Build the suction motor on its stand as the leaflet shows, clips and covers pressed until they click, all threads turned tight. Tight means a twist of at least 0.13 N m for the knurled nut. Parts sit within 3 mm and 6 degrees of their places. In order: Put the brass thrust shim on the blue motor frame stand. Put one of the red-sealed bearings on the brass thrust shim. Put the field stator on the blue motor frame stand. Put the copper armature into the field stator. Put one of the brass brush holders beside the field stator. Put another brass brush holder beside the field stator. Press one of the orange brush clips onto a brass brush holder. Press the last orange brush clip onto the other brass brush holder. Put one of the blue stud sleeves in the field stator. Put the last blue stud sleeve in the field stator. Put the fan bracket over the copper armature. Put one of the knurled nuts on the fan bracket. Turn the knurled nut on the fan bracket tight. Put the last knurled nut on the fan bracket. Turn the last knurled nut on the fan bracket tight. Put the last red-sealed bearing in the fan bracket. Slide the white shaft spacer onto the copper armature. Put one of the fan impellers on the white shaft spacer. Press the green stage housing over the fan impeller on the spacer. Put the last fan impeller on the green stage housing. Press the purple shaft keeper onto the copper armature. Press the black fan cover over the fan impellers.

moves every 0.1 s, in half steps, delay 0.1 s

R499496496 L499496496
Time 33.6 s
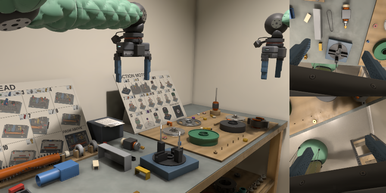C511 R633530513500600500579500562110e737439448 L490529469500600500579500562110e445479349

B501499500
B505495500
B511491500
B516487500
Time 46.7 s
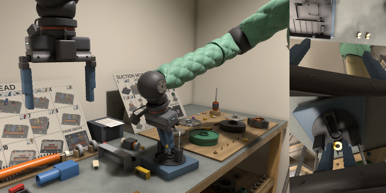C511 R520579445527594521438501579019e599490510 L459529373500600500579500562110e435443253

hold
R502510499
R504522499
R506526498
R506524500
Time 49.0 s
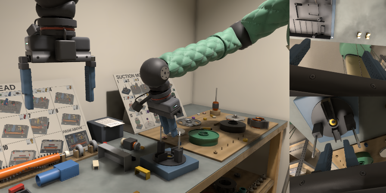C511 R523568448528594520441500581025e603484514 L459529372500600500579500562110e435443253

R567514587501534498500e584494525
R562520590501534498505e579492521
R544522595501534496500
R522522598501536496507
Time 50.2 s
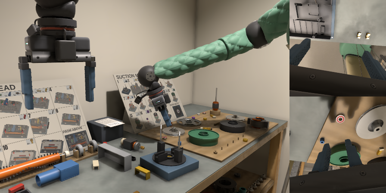C511 R525579503541591496508501600032e621484520 L459529373500600500579500562110e435443252

R498516507502502501500
hold
hold
hold
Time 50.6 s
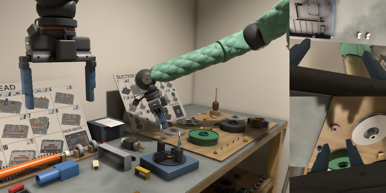C511 R523582506540591496511500599035e619485519 L459529373500600500579500562110e435443252

hold
hold
hold
R503512497
R503526497
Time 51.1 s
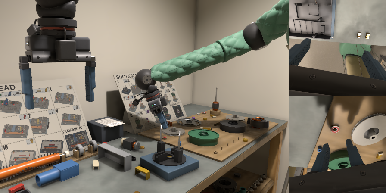C511 R523582506540591496511500599035e619485519 L459529373500600500579500562110e435443252

R503538497
R502542499
R502536499
R504524499
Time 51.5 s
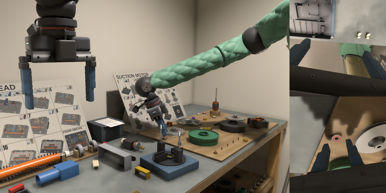C511 R523591506541591496511500599035e618489517 L459529373500600500579500562110e435443252

R504510499
hold
hold
R502498501500500500465
hold
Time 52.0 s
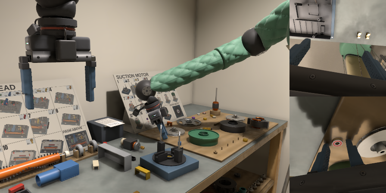C511 R523593506540591496511500599035e617491516 L459529373500600500579500562110e435443252

hold
hold
hold
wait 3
R502482499
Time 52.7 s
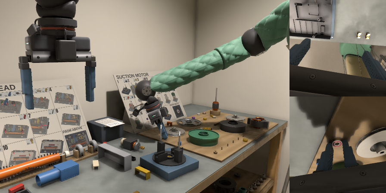C511 R523593506541591496511500599021e617491515 L459529373500600500579500562110e435443252

R502462499e492482507
R502442499
R505428496
R505414490
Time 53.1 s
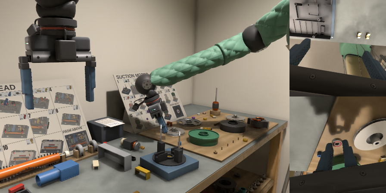C511 R523585506540591496511500599021e618488517 L459529373500600500579500562110e435443252

R509412481500498500500
R517430460499486496500e497470511
R523452437500474494500e485480504
R528472419500468492500e479490500
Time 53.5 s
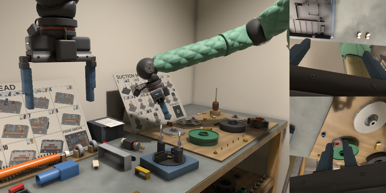C511 R526569500541591499504500600021e622481521 L459529373500600500579500562110e435443252

R531482406500466492500e476500495
R526490403500464492500e464506490
R517492399500464492500e446502487
R503492403502464493500e419476488
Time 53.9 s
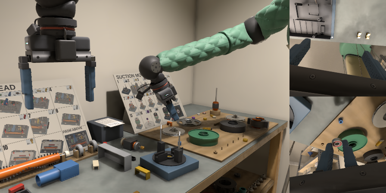C511 R531566481545589510479500598021e619479521 L459529372500600500579500562110e435443252

R492490400502464493500e403472482
R478490404502466493500e388468474
R470492403502464493500e377468465
R467498416502464493500e388480458
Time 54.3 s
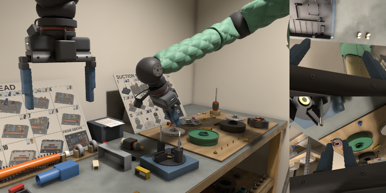C511 R528565460545586524454499589021e601474518 L459529372500600500579500562110e435443252

R471508423503466495500e405502453
R482526445501478498500
R491538469
R499540488
